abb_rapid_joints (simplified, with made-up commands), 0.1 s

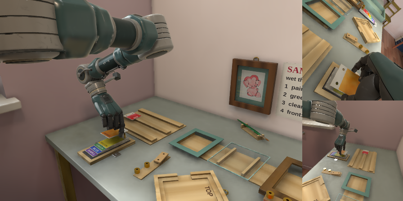R joints 79 46 -106 86 -90 102 10, 455 -279 59, 0 1 -100, -85 -53 -1, 35, tips 15 12 124, 15 81 125, 6 44 72, -10 40 64, -21 39 58. Torso joints 742. Base. Camera -308 -279 449, 92 -17 -35, -19 -98 -4
MoveAbsJ [79.1,45.7,-105.9,86.1,-89.7,101.7,10.0], v10, fine, tool0;
g_MoveTo 35.3;
Set_thumb [15.0,11.8,124.2];
Set_index [15.3,80.7,125.3];
Set_middle [6.1,43.5,71.9];
Set_ring [-9.5,40.5,64.3];
Set_little [-21.3,39.2,58.2];
Set_torso [742.5];
Set_base [0.0,0.0,0.0];

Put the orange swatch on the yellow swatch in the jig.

MoveAbsJ [78.8,45.5,-106.1,85.6,-90.1,101.4,9.3], v30, fine, tool0;
g_MoveTo 33.5;
Set_thumb [15.0,13.0,124.2];
Set_index [15.4,79.7,125.2];
Set_middle [6.1,43.5,71.8];
Set_ring [-9.5,40.5,64.1];
Set_little [-20.6,39.2,58.2];
Set_base [-0.1,0.0,0.0];
